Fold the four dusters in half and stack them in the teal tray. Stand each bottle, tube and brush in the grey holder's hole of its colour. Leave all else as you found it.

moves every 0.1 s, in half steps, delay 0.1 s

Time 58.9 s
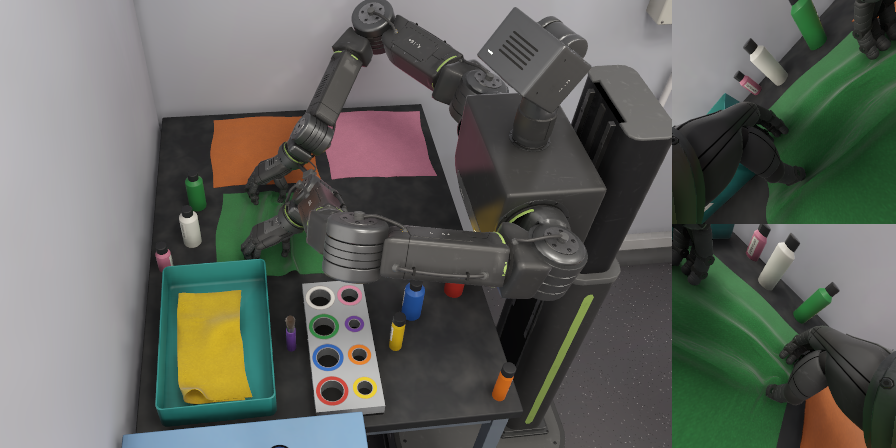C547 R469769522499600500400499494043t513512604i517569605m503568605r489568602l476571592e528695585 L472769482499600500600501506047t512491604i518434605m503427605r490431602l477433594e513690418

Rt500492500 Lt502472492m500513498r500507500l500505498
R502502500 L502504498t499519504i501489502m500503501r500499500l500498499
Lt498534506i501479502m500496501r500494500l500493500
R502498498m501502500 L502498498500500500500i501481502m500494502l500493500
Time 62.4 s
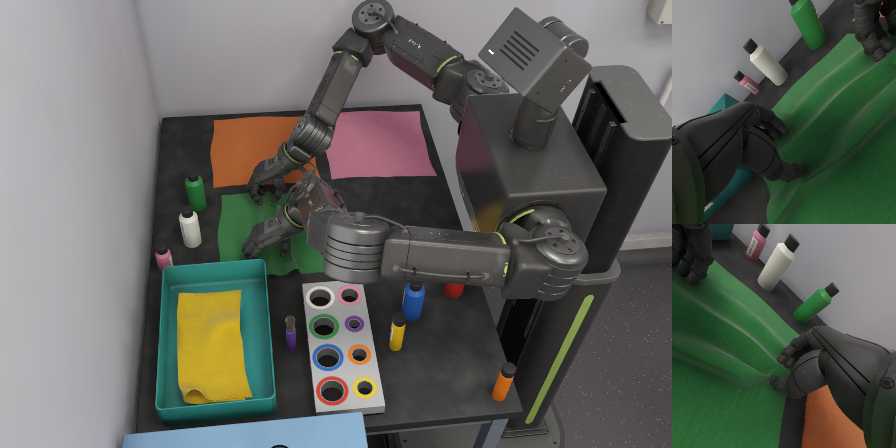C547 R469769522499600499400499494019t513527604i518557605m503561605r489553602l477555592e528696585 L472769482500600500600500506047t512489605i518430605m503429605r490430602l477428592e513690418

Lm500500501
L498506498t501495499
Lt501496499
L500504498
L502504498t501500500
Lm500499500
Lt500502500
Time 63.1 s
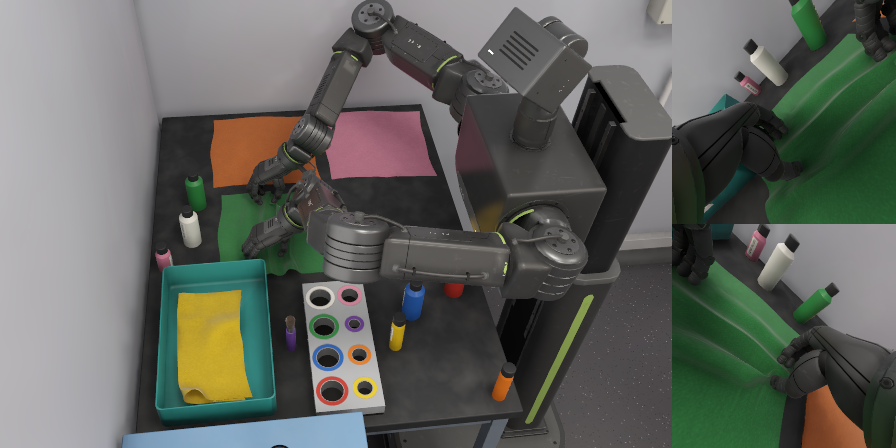C547 R469769522499600499400499494019t513527604i517557605m503561605r489553602l477555592e527696585 L471769482499600499600501506043t513487604i518430605m503431605r490430602l477428592e513690419

L502506498t500503500
hold
Lt500504501m500498501
L502504498t500505501
Lt500506501
Lt500507501
L502506498t500508500
Lt500509500
hold
Lt500509500m500497500
Lt500509500
Lt500510500m500496500
L504504498
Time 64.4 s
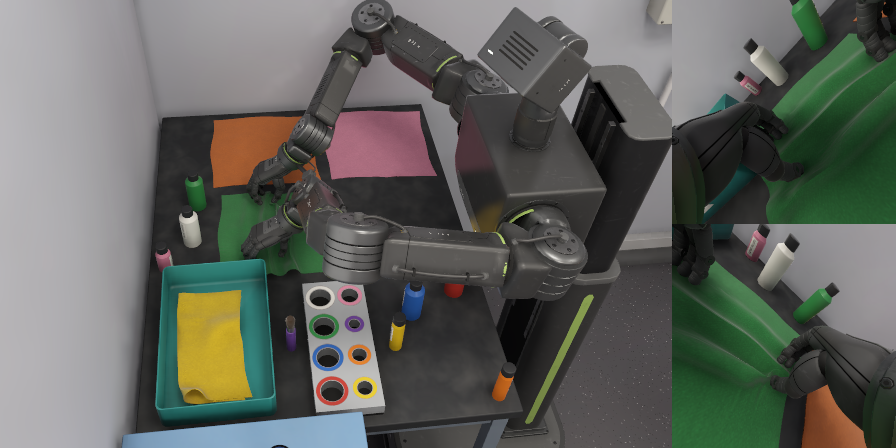C547 R469769522499600499400499494019t513527604i517557605m503561605r489553602l477555592e527696585 L471769482499600500600501506045t513489604i518431605m504430605r490430602l477428592e513690418

R504506500 Lt499511500
L504506500
Lt499510500m500499501
hold
L504506498m500500501
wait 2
Lt500506499m500501500
Lt500505499
hold
Rt500496501i500499500r500502500l500501500 Lt500503500m500502500
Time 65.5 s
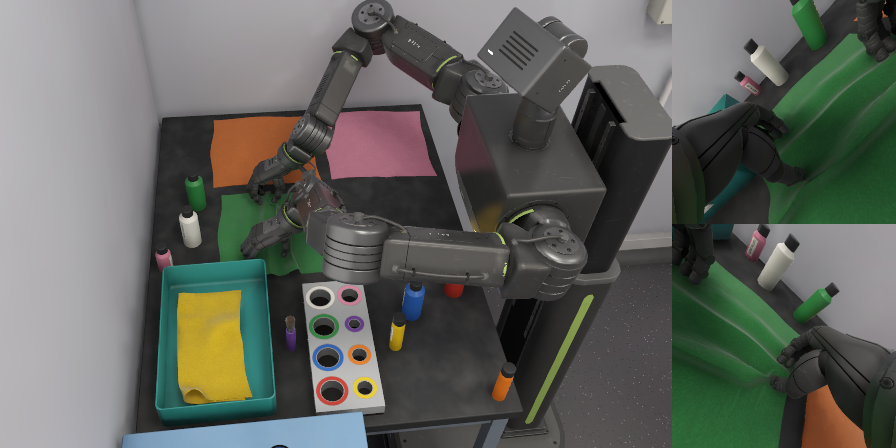C547 R469769522499600499400499494020t513527604i518557605m503561605r489552602l477555592e528696585 L471769482499600500600501506052t513495604i518431605m503429605r490430602l477428592e513691418

Rt500493501i500502500m500501501r500506500l500505500
Rt500491501i500504500r500509500l500508500 Lt500502500
Rt500490501i500505500l500508500 Lt500502500
Rt499489501i500505500m500501500 Lt500501500
Rt499488501i500504500m500502500l500502500 Lm500503500
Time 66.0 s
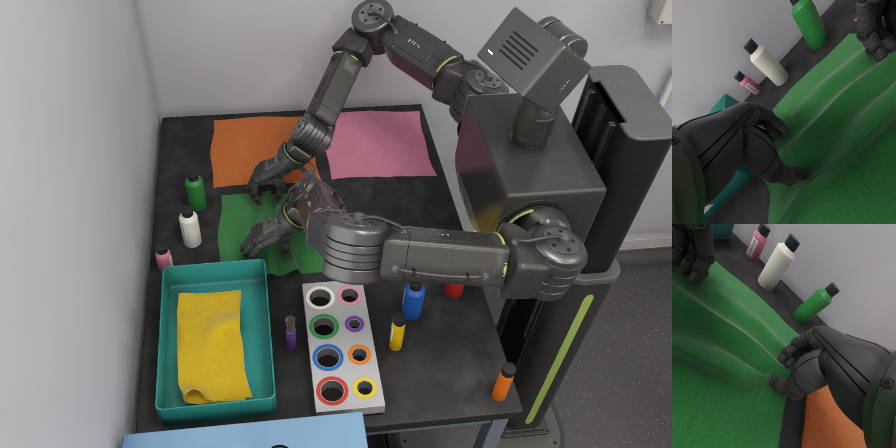C547 R469769522499600499400499494023t513525604i518559605m503561605r489561602l477562592e528696585 L471769482499600500600501506052t513494604i518431605m503429605r490430602l477428592e513691418

Rt499488500i500503500 Lt499500500
Rt499487501i500503500m500502501 Lt500499500
Rt499487501 Lm499504500
Rt500489501i500503501 Lt500498500
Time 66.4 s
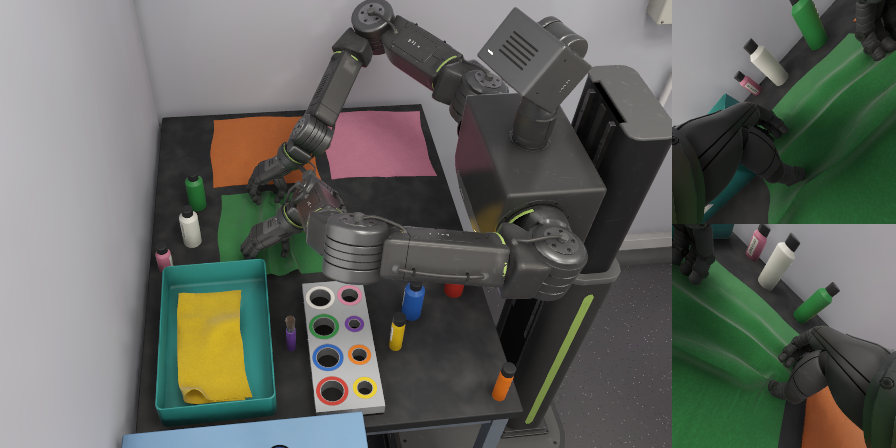C547 R469770522499600499400499494029t513519603i517561605m503561605r489562602l477564592e528696585 L471769482499600500600501506051t513494604i518431605m503429605r490430602l477428592e513691418

Rt500489501
Rt500491501i500502500l500499500 Lm500505500
Rt500503500i500498499m500499500r500495500l500495500 Lt500497500
Rt501510499i500495499m500498500
Rt501515497i500493499m500497499 Lt500496500m500505500
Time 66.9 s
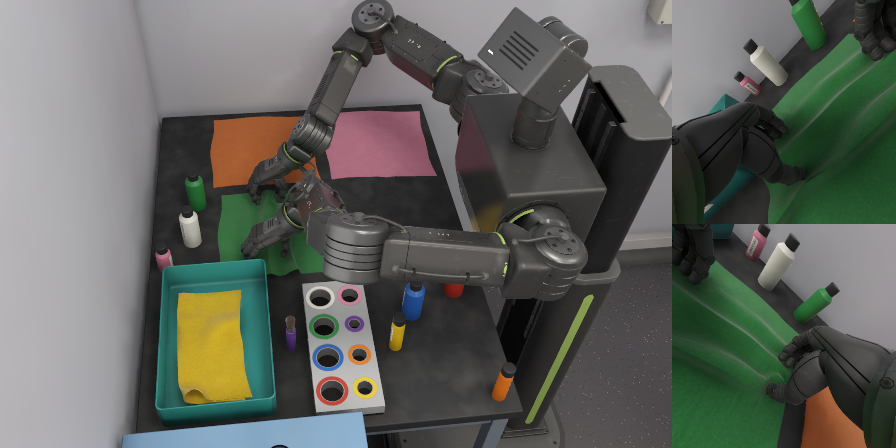C547 R469769522499600500400499494033t512516604i518563605m503561605r489561602l477562592e528696585 L471769482499600500600501505051t512493604i518431605m503429605r490430602l477428592e513691418

Lm500506500
Rt501508499i500498500m500496500r500499500l500498500
Rt500499501r500498500l500497500 Lt500495500
Rt500496502r500497500l500497500 Lm501506500
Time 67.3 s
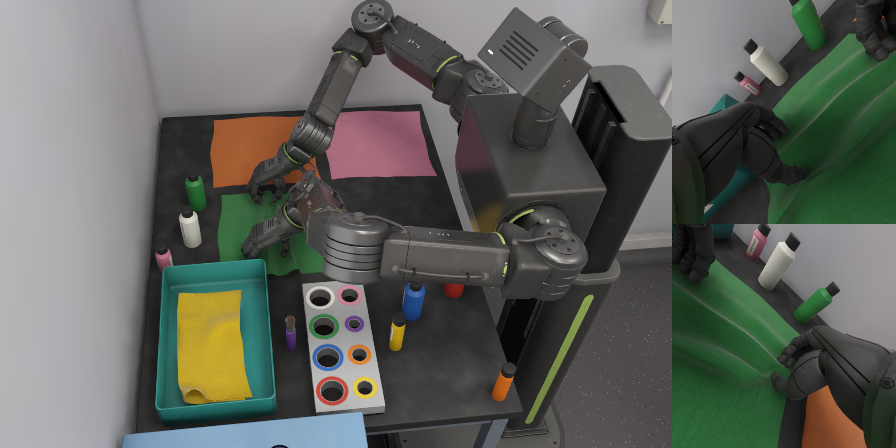C547 R469770522499600500400499494017t513529602i517557604m504560604r489557602l477559592e527696585 L471769482499600500600501506050t512493604i518431605m503430605r490430602l477428592e513691418

R504506498r500497500l500497500 L504504498
Rt500497501i500501501m500497500 Lt500494501
Rt499496501
Rr500499500l500499500 L502506500
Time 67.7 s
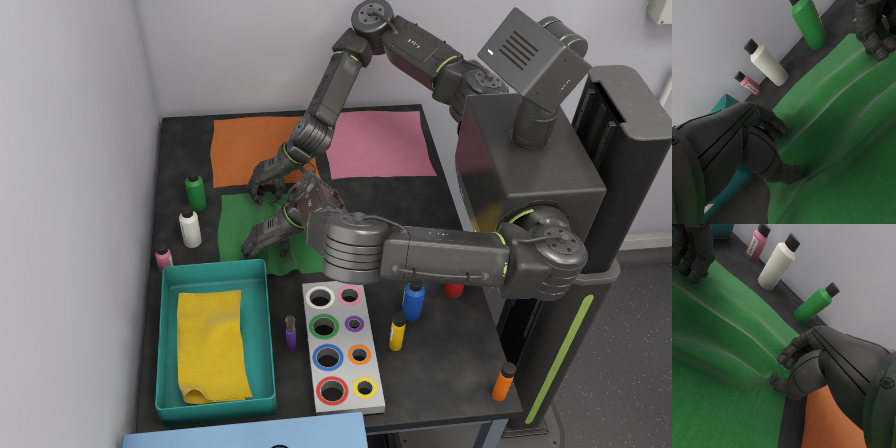C547 R469770522499600500400499494018t513527603i517557605m503559605r489553602l477555592e527696585 L471769482499600500600501506049t512492605i518431605m504430606r490430602l477428592e513690418

Rl500499500
Rr500499500 L500506498m499500500
Rt500496501m500497500l500499500 Lt501496499m500499499
Lm500498500
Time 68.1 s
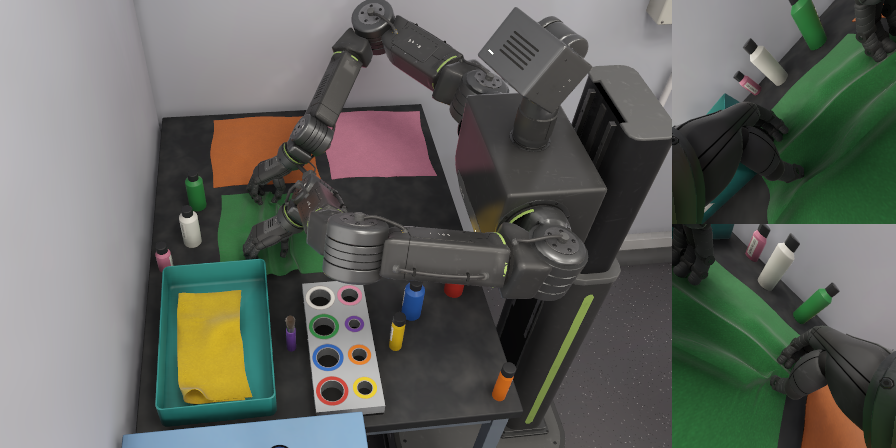C547 R469770522498600500400498494019t513526603i517557605m503559605r489552602l477554592e527696585 L471769482500600500600500506046t512491605i518431605m504434605r490430602l477428592e513691418

L500504498m500497500
Lt502496500m500497500
L500504498m500496500
hold
R504506500 Lm500497501
hold
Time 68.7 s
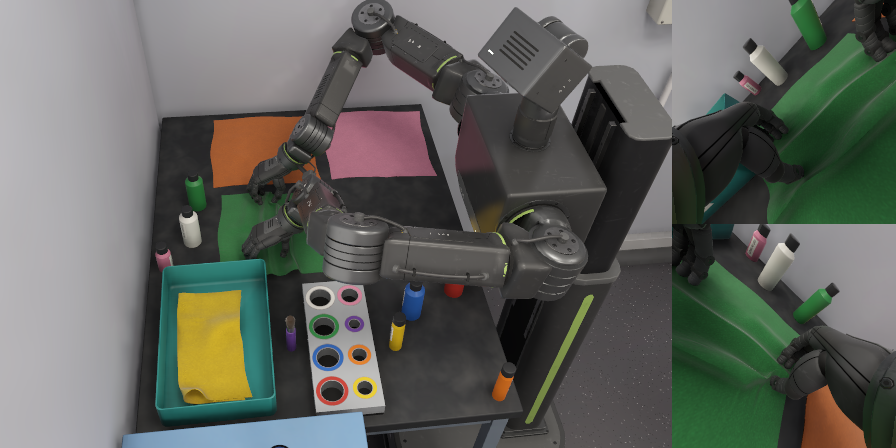C547 R469769522498600500400498494019t513526604i517557605m503559605r489552602l477553592e527696585 L472769482500600500600500505048t512491604i518430605m504431605r490430602l477428592e513691418

L500506498i499500500
hold
L500504498t502496500m499497501
Rr500499500
Li501500500
L500506498
hold
L500504498
hold
R504508500 Lt503497500
L500506498
hold
R504506500 L500504498
hold
hold
L500506498m500496500
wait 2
R504500500 L500498498t503497501m499497501
R504492500 L502490498
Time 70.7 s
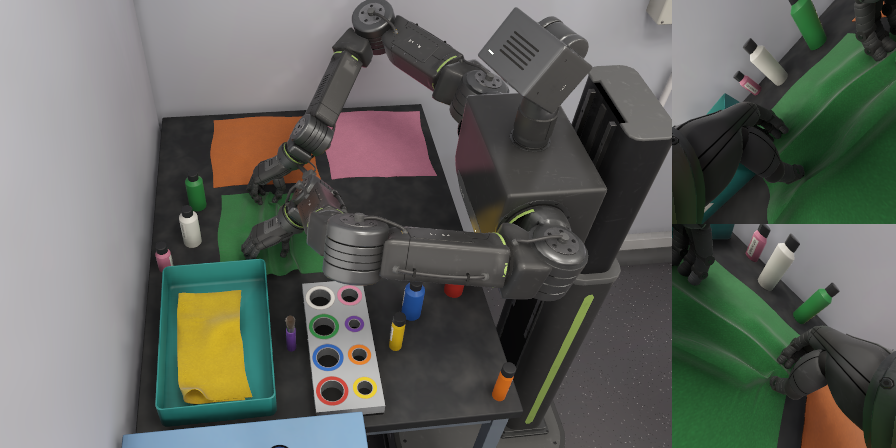C547 R469769522499600500400498494020t513526604i517557605m503559605r489551602l477553592e528696585 L472769482500600500600500505048t512491604i518430605m503429605r490430602l477428592e513691418

R504484500500500496500 L502482500
R504474498m500498500 L504474500t500500499m500501500
R506470498t500496500i500501500m500502500r500508500l500508500 L504472498502498500500t498502499m501503499
R504474498t500494500i500504500m500505500l500509500 L504476498
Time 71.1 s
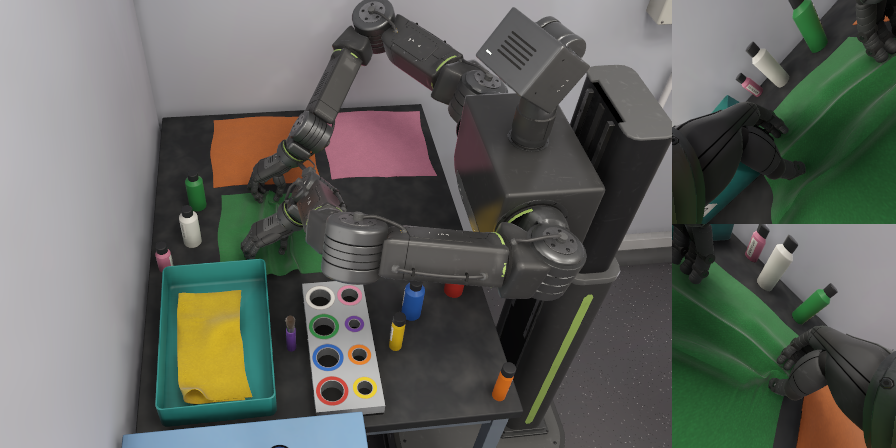C547 R469767523500600500400500494021t513523604i517557605m503556605r489551602l477553592e528695585 L471767483499600500600501505047t515488605i518430605m503427606r490430602l477428592e513689418

Ri500504500m500505500r500509500l500509500 L502484498t498502500
hold
L502498498
hold
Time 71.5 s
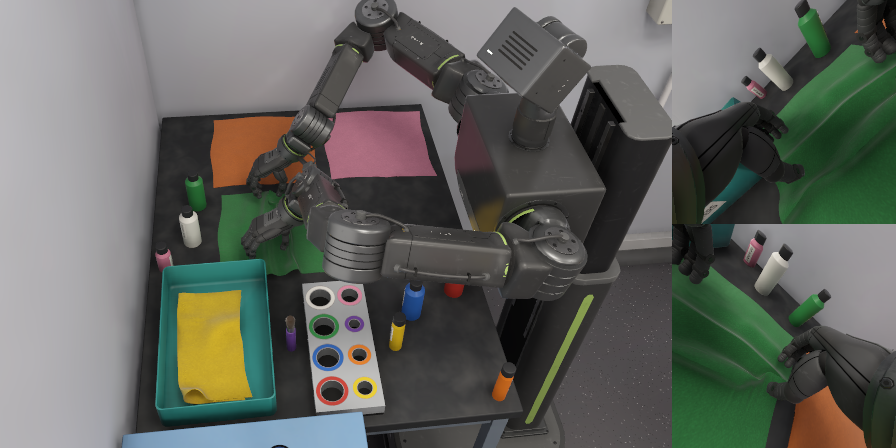C547 R470764523501600500400500494031t513517604i517561605m503561605r489561602l477564592e529694586 L472764483500600500600500506048t513491604i518430605m503430605r490430602l477428592e513688417

L502498498
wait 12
R508496498t500497500i500503500m500503500r500503500l500503500 L508498498t500501500i500499500r500499500l500499500
R514494501500498500500t500491500i500509500m500509500r500509500l500509500 L516496501500498500500
R526492501500494500500 L532494502500496500500
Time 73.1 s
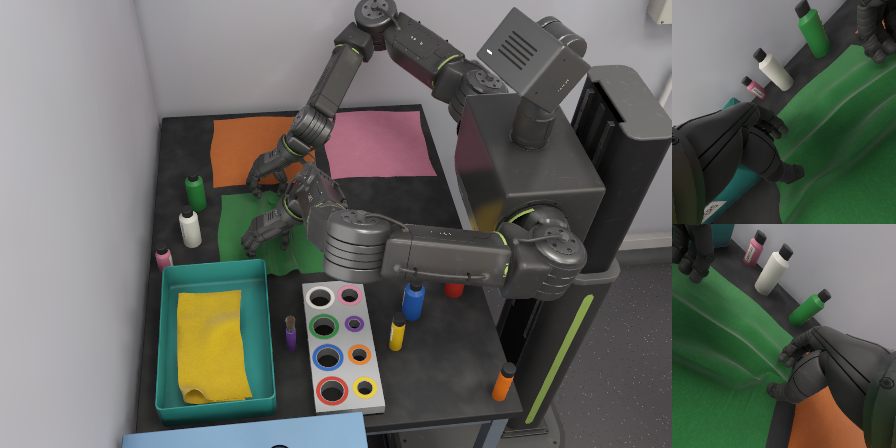C547 R470764523501600500400501494033t513516604i517562605m503562605r489563603l476565592e529694586 L472764483500600500600500506048t513491604i518430605m503430605r490429602l477428592e513688417

R538492502500492500500 L546494504500494500500
R546492504500492502500 L558494505500492500500
R550494505500492502500 L562496505e501488512
R552498505 L564498505500496500500e503480518
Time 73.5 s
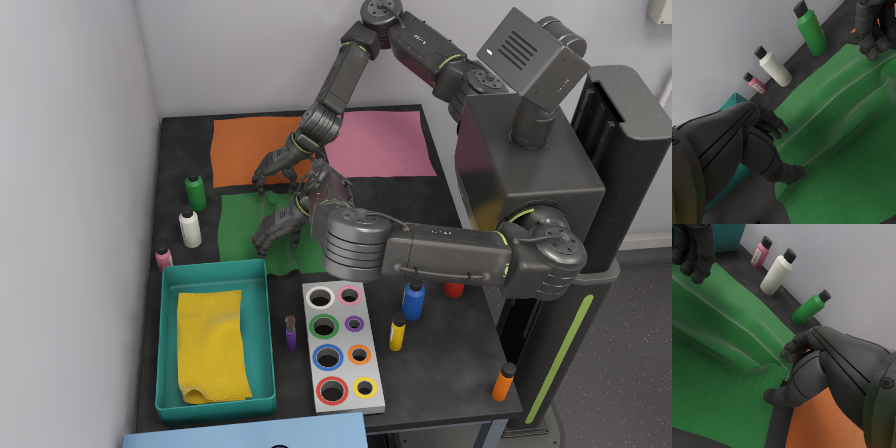C547 R475763523500600500400500490049t513508604i518570605m503570605r489571602l476573592e533694589 L479763483500600500600500510049t512492604i518430605m503430605r490429602l477427592e513687417

R552502505 L562502505e503482520
R552508505e529522518 L562508505
R552514505 L562514505e497514512
R550518505 L560520505e495526510
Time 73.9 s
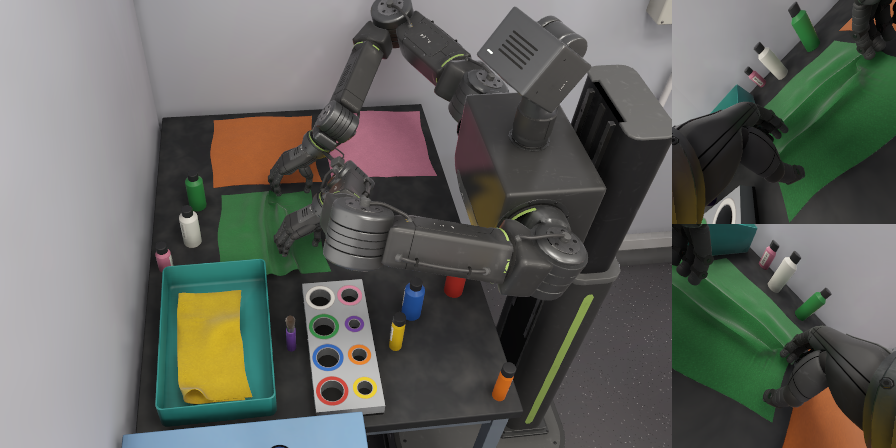C547 R484763524499600499401499488050t513508604i518570605m503571605r489571602l476573592e539696593 L489763485499600500599501512049t512492604i518430605m503430605r490429602l477427592e514684420

R544522504 L554522505e494536508
R534518502 L540520504e495528510
R524514499 L528514501e497520510
L516508501
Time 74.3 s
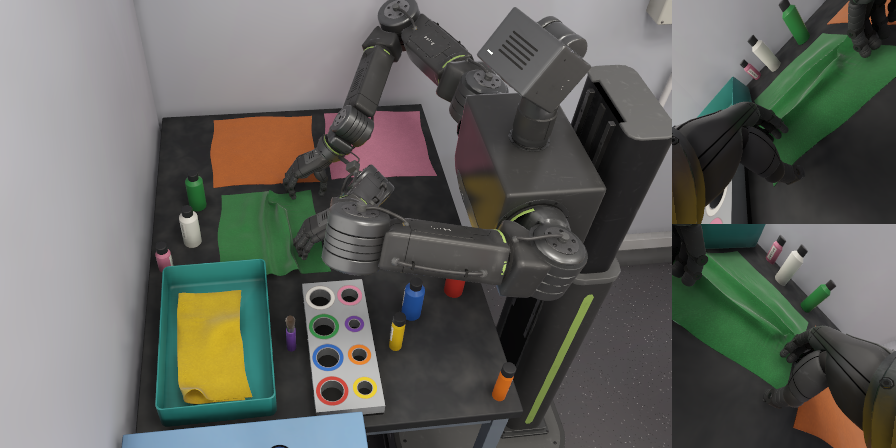C547 R492767525499600499401499488050t513508604i518570605m503571605r489571602l476573592e543700595 L499767486499600500599501512049t512492604i518430605m503430605r490429602l477427592e513688421

R506502498
hold
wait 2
R502500500 L502500498
R502502500
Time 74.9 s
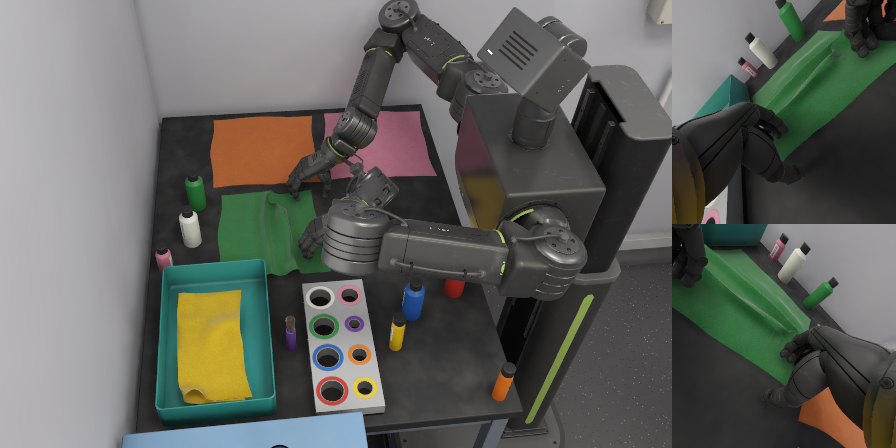C547 R493768525500600499401500488050t513508604i518570605m503571605r489571602l476573592e544700595 L500768486500600500599500511049t512492604i518430605m503430605r490429602l477427592e513689422

L502502498
R502502498
R502502498
R502504498
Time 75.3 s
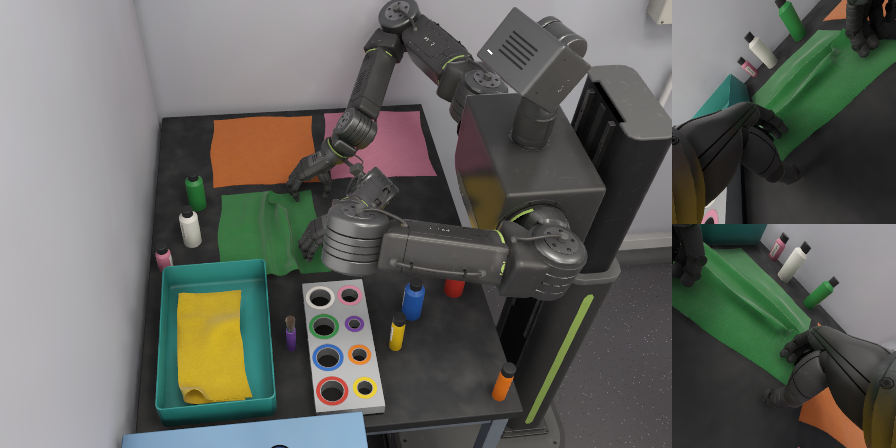C547 R493769525500600499401500488050t513508604i518570605m503571605r489571602l476573592e544700595 L500769486500600500599500511049t512492604i518430605m503430605r490429602l477427592e513690422

L502500498
R502502498
R504502498502500500500 L504502498
R508504498
